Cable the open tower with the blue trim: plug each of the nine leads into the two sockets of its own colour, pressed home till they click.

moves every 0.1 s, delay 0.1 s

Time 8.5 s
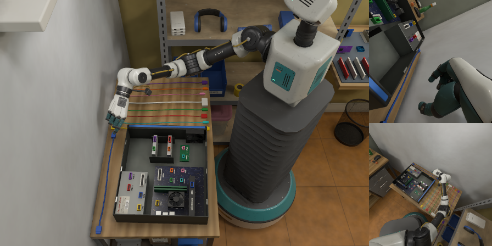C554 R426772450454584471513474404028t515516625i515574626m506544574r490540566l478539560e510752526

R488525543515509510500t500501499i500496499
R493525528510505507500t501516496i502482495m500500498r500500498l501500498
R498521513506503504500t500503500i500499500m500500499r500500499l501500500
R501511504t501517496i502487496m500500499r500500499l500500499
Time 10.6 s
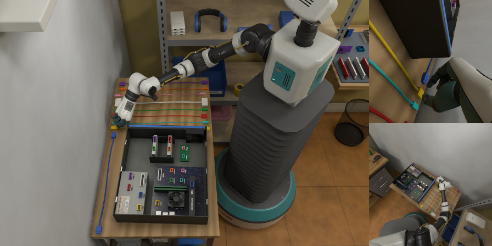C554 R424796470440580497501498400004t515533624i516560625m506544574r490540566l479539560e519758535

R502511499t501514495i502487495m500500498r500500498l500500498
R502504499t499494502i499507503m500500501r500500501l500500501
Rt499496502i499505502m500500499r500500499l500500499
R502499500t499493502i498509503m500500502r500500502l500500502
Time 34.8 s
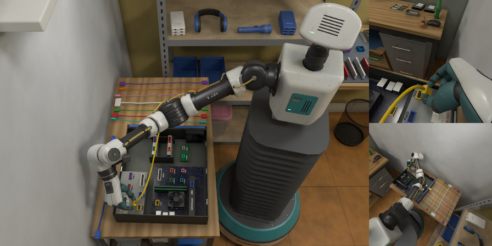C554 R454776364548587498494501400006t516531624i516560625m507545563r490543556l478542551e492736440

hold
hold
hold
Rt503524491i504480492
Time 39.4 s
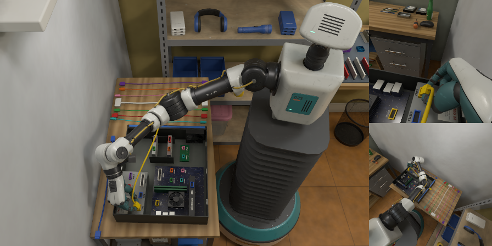C554 R455780365548587489484496401006t516531624i516559625m507545563r490543556l478542551e491738451

R503513501
R503514501
hold
hold
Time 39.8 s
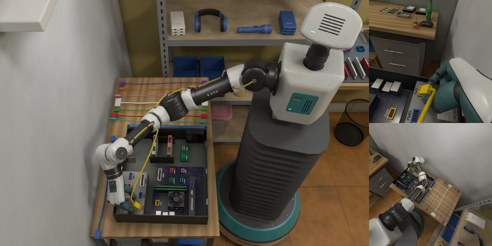C554 R455781365548587488483495401006t516531624i516559625m507545563r490543556l478542551e491738450

hold
hold
R506507500t504537483i507466482
R506504500t503534486i506469485
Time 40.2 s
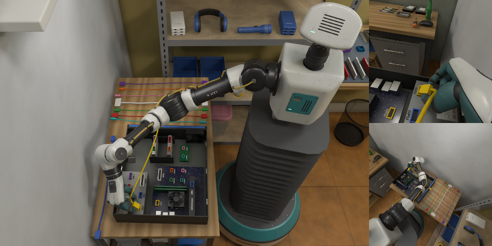C554 R454782365548587488483496402006t516531624i516559625m507545563r490543556l478542551e491738450

R505501500t503531487i505471486
R505499500t503530488i505473487
R505496501t503529489i505474488
R504494501t503528490i504474489
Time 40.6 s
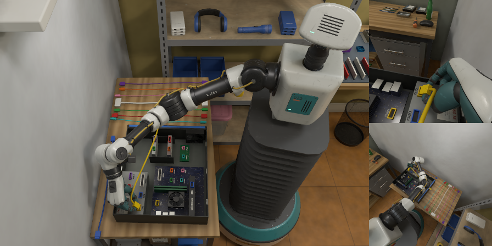C554 R455781365548587489483496401006t515531624i517560625m507545563r490543556l478542551e491738451

R503493500t503527490i504475489
R503492500
R502493501
Ri503475489
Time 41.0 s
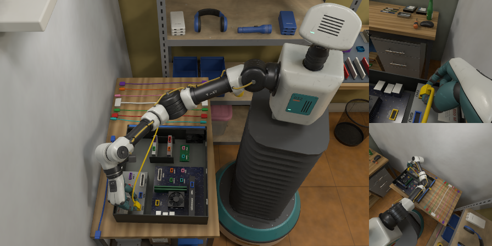C554 R456778365548587489484497401006t514531624i517560625m507545563r490543556l478542551e491737452

hold
hold
R500497500
R490492501
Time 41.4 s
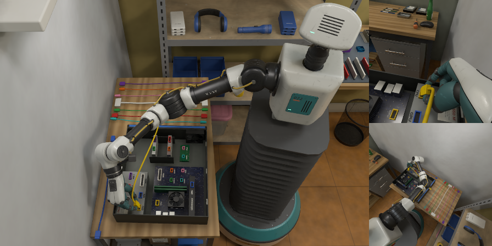C554 R455778365548587489484497401006t512532624i519560626m507545563r490543556l478542551e490737452

R481487501499501500500
R485489501
hold
hold
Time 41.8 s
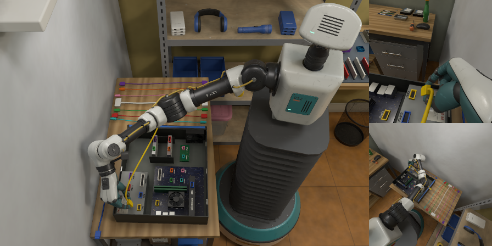C554 R449775365548587488483496402005t511532624i519560625m507545563r490543556l478542551e490735447

R502498502
hold
hold
hold
R507501500504503500500
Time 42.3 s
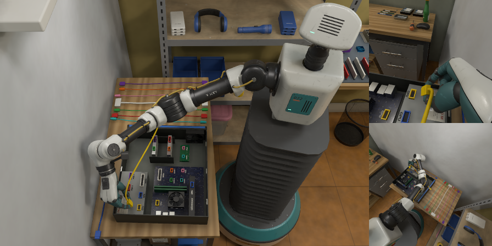C554 R449775365548587488483496402005t511532624i519560626m507545563r490543556l478542551e490735447

R513504500507506500500
R516506500508508500500
R515505500508507500500
R511503500505505500500
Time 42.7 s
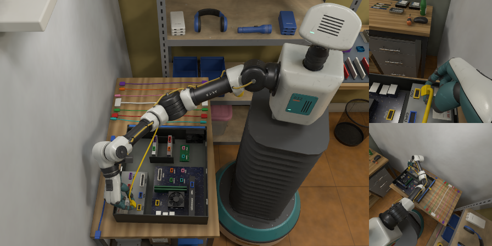C554 R453777365547588491476503403005t511532624i519560626m507545563r490543556l478542551e491737451

hold
hold
hold
hold
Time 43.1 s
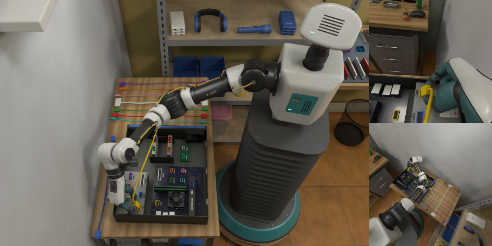C554 R455779365547588493472508404005t511532624i519560626m507545563r490543556l478542551e491738453

hold
R501499500
R501500499500499500500
R502502499
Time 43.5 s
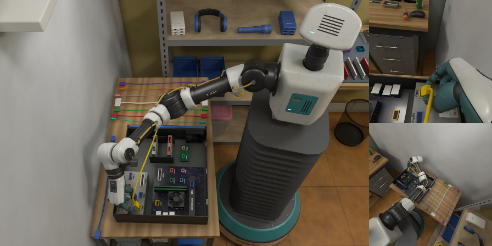C554 R455779365547588493472508404005t511532624i519560626m507545563r490543556l478542551e491738453

R502503500
R502502500
R502501499
R502500498
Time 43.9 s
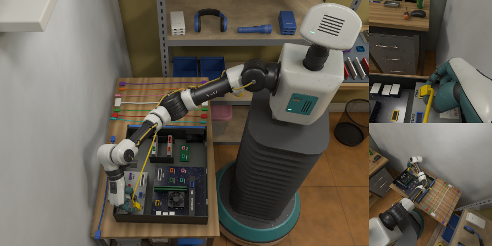C554 R455780364547588493473507404005t512532624i519559625m507545563r490543556l478542551e491739451

R502500498
R502501499
R502501501
R502501503
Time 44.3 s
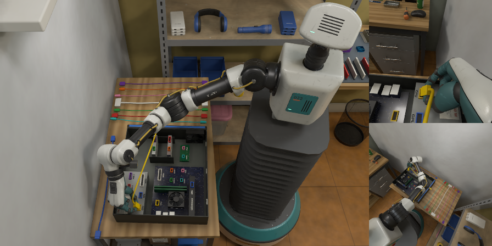C554 R455780364547588493473508404006t511531624i519559625m507545563r490543556l478542551e492739451

R503501504
R503501504
hold
hold
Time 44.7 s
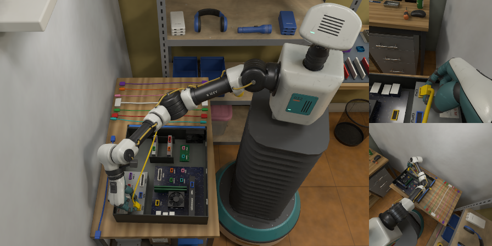C554 R455780365547588493472507404006t512531624i519559625m507545563r490543556l478542551e491738452

R503501500
R503502499
hold
R505502500
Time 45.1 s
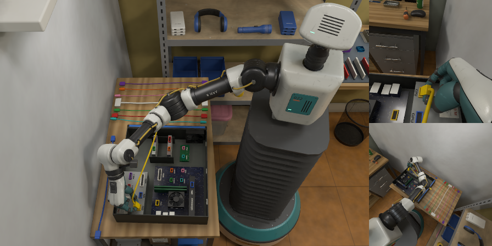C554 R455780365547588493472507404006t512531624i519559625m507545563r490543556l478542551e491739452

R506502500
R507501500
R508501500
R508502500
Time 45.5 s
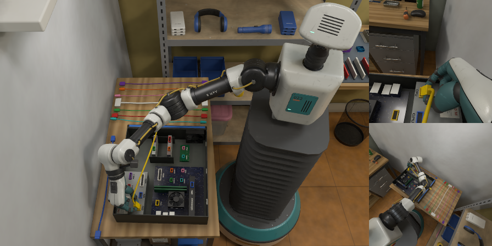C554 R455780365547588493472507404006t511531624i519559625m507545563r490543556l478542551e491739452

R508502500
hold
hold
R506504501
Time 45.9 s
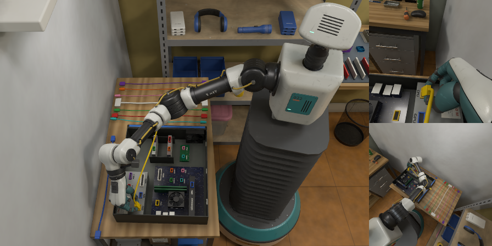C554 R456780365546588493472507404005t510532624i519559625m507545563r490543556l478542551e491738453

hold
hold
R508503500502500499500t508529489i502472487
R509502500504500499500t509537483i504465481
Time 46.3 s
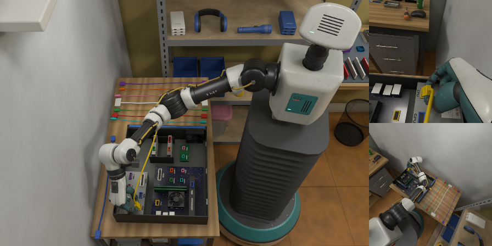C554 R456780365546588493472507404005t510532624i519559625m507545563r490543556l478542551e491738453

R510502500t510538482i505464480
R510503500t511538482i507463479
R509505501
R508508501
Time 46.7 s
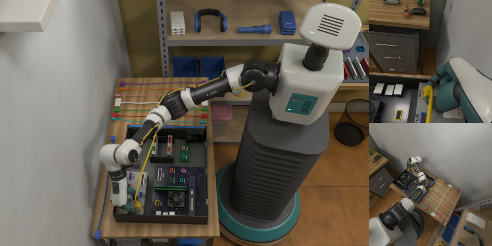C554 R457779364546589495472510405004t507533623i516559625m507545563r490543556l478542551e491739453

R507510501
R507512501
R507514501
R508516501
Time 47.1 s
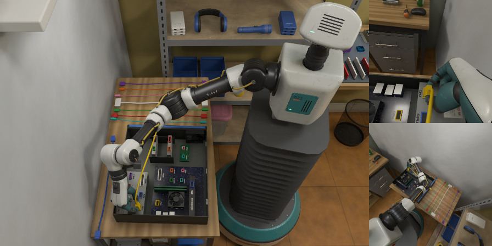C554 R457780364546589495471509405004t507533623i516559625m507545563r490543556l478542551e492739453

R508517501
R509519501
hold
hold
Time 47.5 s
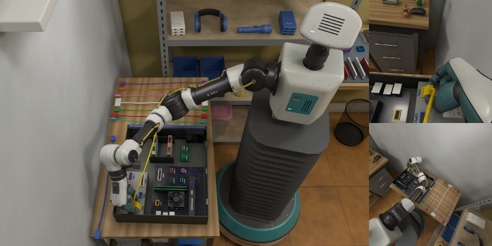C554 R457781365546589494471509405004t508533623i516559625m507545563r490543556l478542551e492740452

hold
hold
R508506501t511535484i507466482
R508500501t510532487i506469485
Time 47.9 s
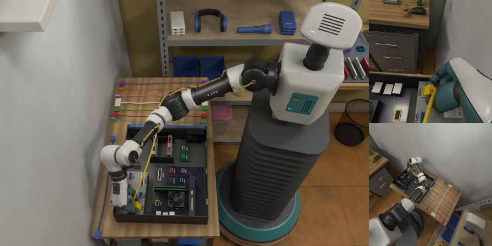C554 R457781364546589495471509405004t508533623i516559625m507545563r490543556l478542551e492740452

R508500501t509523492i504478490m500500502r500499502l500499501
Rt508506498i501495497m499499504r500498506l501498505
Rt508493501i500508500m499499509l501497506
Rt508491501i499510500m500499506r500499507l501498506
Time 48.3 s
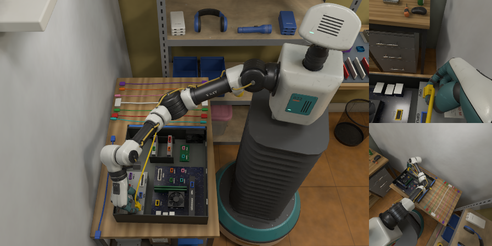C554 R458781365546588496472510405005t507532623i516560625m507544565r490541558l478541553e492739453

Rt507492501i499510501m500500503
Rt501496500i499504500m500500502r500499503
R501498501t499500500m500500502l500500501
Rt499501500m500500502r500500501l500500501
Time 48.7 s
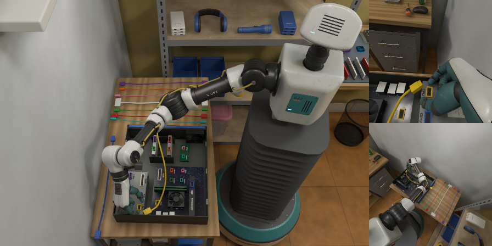C554 R459781365547588496472511405018t516523624i515569625m506543571r490540565l479539558e492740454

Ri500501501m500500502
Ri500501501
hold
hold
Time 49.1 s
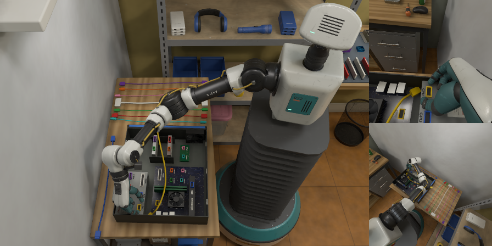C554 R459781365547588496472511405017t515524624i515569626m506543574r490540566l478539559e492739454

hold
hold
Ri499501500
R501499500
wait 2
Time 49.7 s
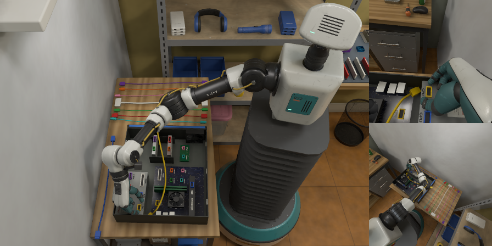C554 R459781365547588496472511405017t515524624i515569626m506543574r490540566l478539559e492740454

hold
R501494500498495501500
R500488500496490502500
R500485500495487502500
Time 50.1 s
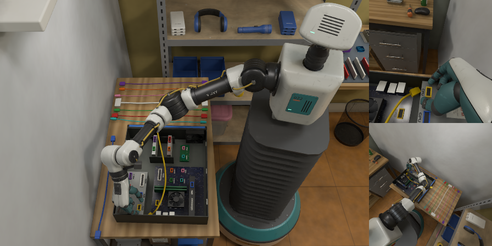C554 R459780365547588496476509403017t515524624i515570626m506543574r490540566l478539559e492739453

R501485501495487502500
R502486501495487502500i501499500
R501486502496488502500
Ri500499500
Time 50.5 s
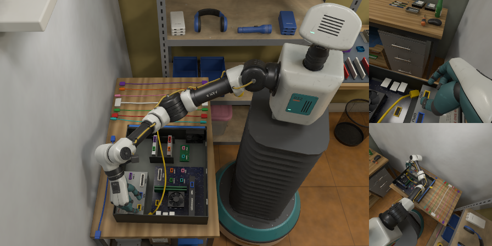C554 R458775365544590499494501400017t515524624i515570626m506543574r490540566l478539559e491737449

R501495501499497500500
hold
Rt500505500i500493500
hold
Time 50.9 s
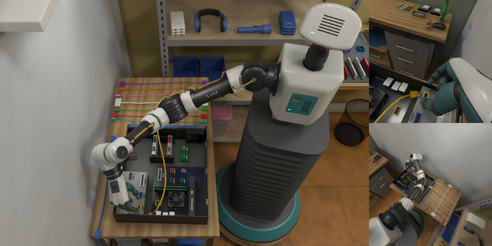C554 R458774365544590499499499400017t515524624i515569626m506543574r490540566l478539559e491737446

Ri501493499
Rt500504500i501493500
Rt500504500
Ri500495500
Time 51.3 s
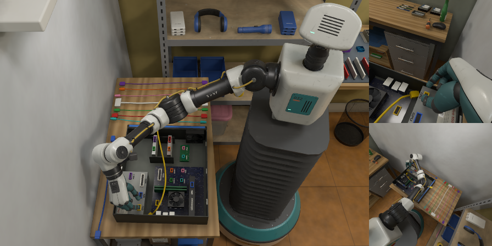C554 R458774365544590499499500400006t515530624i516560626m506543574r490540566l478539559e491737446

Rt500504500i501493500
Rt500504500i501494500
Rt500504500i501495499
Rt499504500i500497499
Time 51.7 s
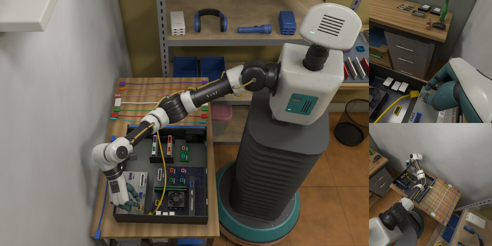C554 R458774365544590499499500400000t516535624i517553626m506543574r490540566l478539559e491737446

Rt500504500
Rt500505500
Rt500505500
Rt500502499i500498499
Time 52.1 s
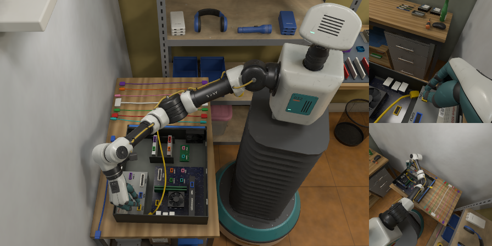C554 R458774365544590499499500400000t515539625i517552626m506543574r490540566l478539559e491737446

Rt500505498i501494498m500500499r500500498l500501499
Rm500500497r500500497l501501498
R502498500r500500497l501500497
R502499499m500500497r500500497l500500498
R502500500m500500497r500501498l500501498
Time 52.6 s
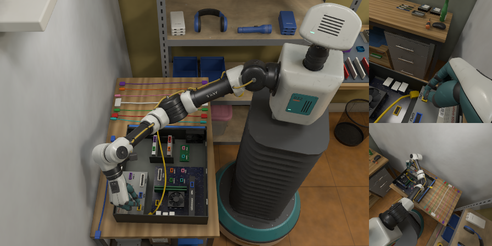C554 R458774365544590499499500400000t515540624i517551625m506543571r490540563l479539557e491737446

R502502500r500501498
R502503501
R502504501
R501503501i501496499
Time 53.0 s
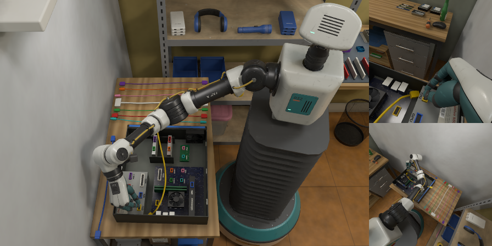C554 R458776364545590499499500400000t515540624i517551625m506543569r490541561l479541555e492737446

R501503501t501504499
hold
hold
R502498501t500504498
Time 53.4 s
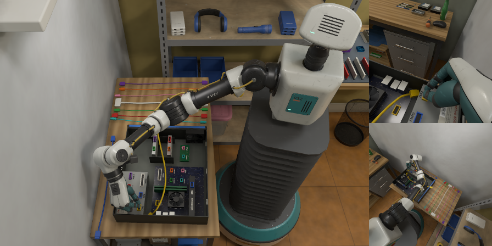C554 R458777364544590499499500400000t515539624i517551625m506543569r490541561l479541555e492738445

hold
R501497501
R498491500500500501500t500499499i500502500m500500501r500500501l500499501
R496485497499500503500t500491500i499512501m500500504r500500502l500499503
R496484489498499509500t500486500i498520501m500500505r500498503l501498503
R499488481496498514500t500487501i498516500m500500504r500499503l501499503
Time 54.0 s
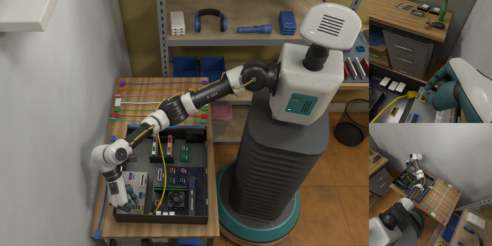C554 R457774363542591499499499400001t515534624i517557626m506543571r490541563l478539557e492737444

R503493477494497517500r500500502l500500502
R505496477494497517500
R506497482494498514500r500500501
R506496486495499510500t500501500r500500501
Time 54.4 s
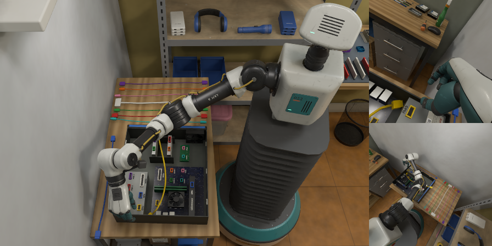C554 R456772353520598493504492400017t515524625i515569626m507543574r490540565l478539560e494740442

R503497494t500501500
R502497498
hold
hold
hold
